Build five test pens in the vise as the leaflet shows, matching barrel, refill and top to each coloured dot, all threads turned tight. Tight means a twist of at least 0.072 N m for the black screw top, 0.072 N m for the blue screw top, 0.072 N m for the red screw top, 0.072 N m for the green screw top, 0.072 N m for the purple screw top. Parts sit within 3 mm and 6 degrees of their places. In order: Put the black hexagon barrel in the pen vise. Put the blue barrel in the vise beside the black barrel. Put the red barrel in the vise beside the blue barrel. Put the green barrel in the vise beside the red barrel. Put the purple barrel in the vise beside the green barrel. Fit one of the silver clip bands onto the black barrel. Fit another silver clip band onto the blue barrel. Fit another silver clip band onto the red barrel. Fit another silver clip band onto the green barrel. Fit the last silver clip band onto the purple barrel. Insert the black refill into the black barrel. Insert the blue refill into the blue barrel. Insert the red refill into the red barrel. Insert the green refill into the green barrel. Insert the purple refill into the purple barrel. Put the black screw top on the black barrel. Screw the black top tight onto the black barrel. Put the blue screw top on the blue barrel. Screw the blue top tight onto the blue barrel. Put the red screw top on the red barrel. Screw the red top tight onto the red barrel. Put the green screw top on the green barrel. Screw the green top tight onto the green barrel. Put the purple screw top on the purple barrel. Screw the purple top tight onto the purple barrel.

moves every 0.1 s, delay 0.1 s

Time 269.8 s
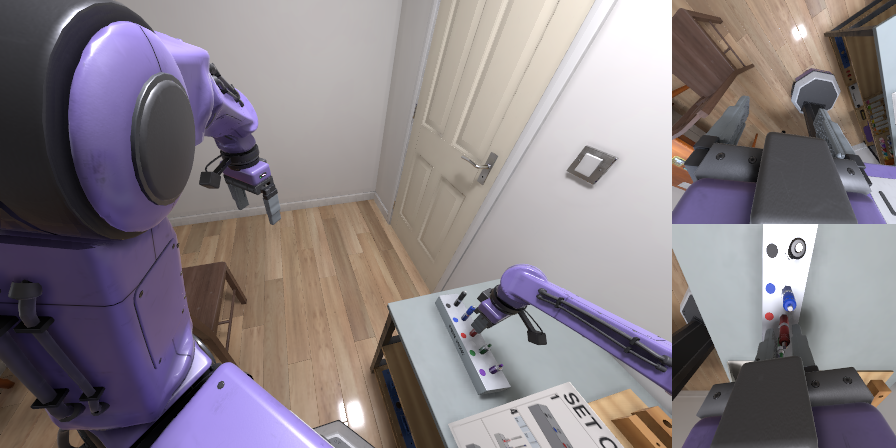C543 R604661313500600500582500557024e618577236 L455586348500600500586500449094e471507269

R500500500500433500500e502512495
R500500500500433500500
R500500499500433500500
R500500500500433500500e501511496
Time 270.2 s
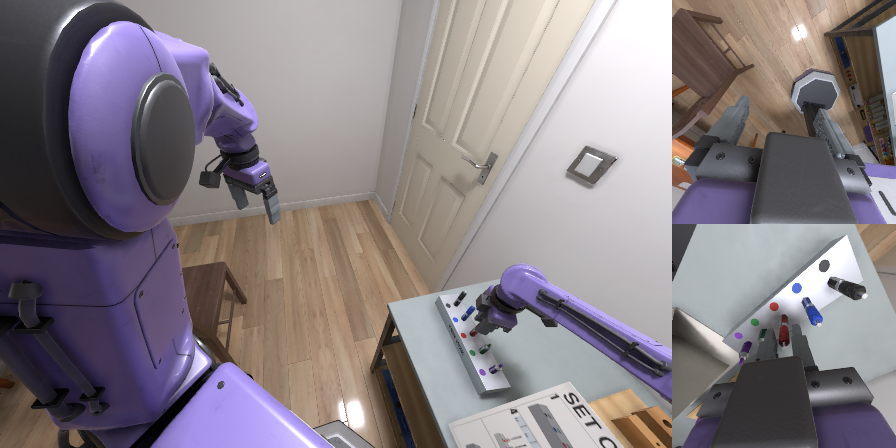C543 R604662313500600500518500598024e619581235 L455587348500600500586500449094e471507269

R500500500501433500500
R500500500500433500500
R500500500500432500500e500509498
R500500500500432500500
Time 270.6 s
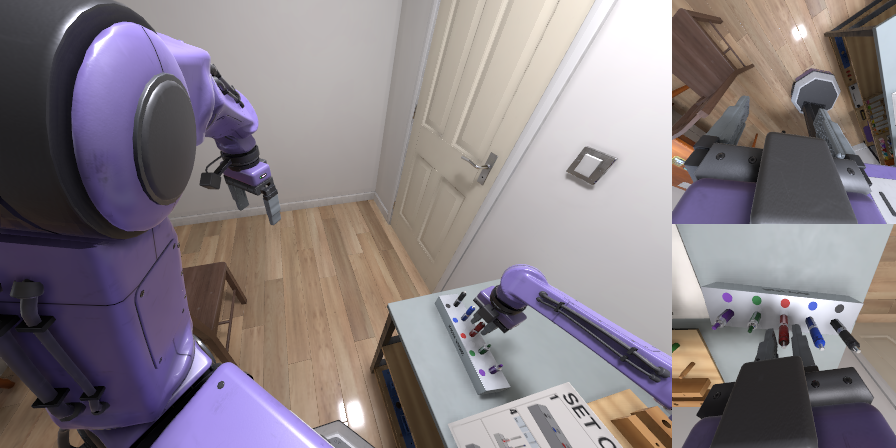C543 R604662313500600500444500583024e619585234 L455587348500600500586500449094e471507270

R499500500500433500500e501510495
R500500500500437500500
R500500500500454500500
hold
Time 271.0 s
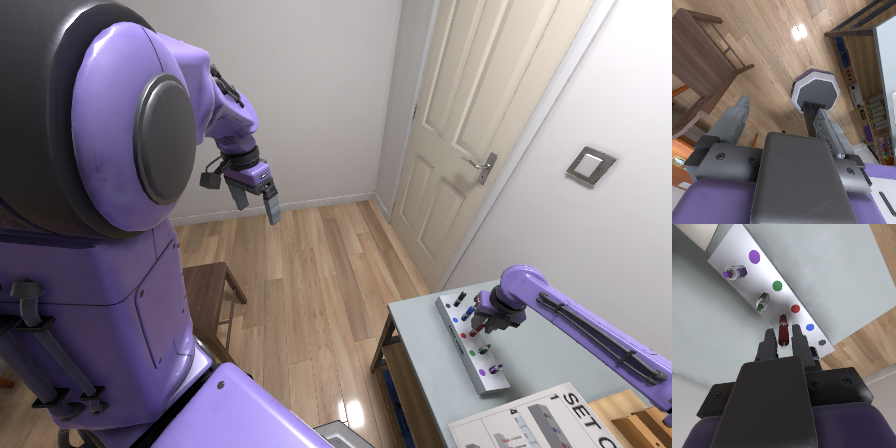C543 R604662313500600500402500521024e619587233 L455587348500600500586500449094e471507269

hold
hold
hold
R500500499500500500494
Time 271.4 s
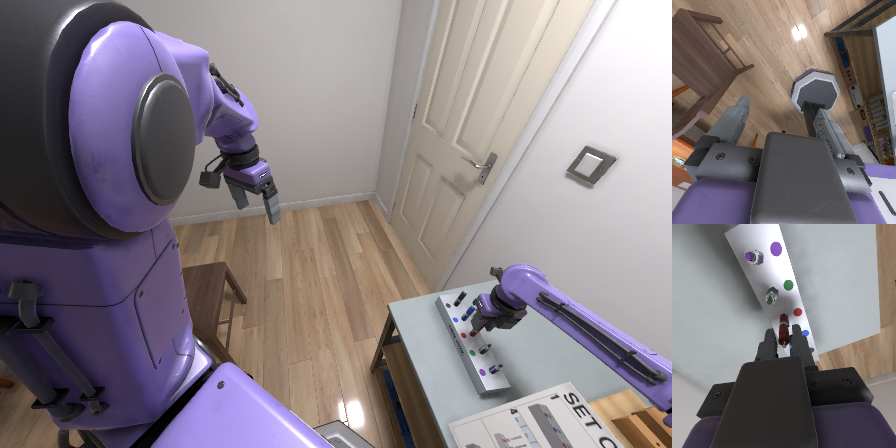C543 R604662313500600500400500507024e619587233 L455586348500600500586500449094e471507269

hold
hold
R500500500500500500494
hold
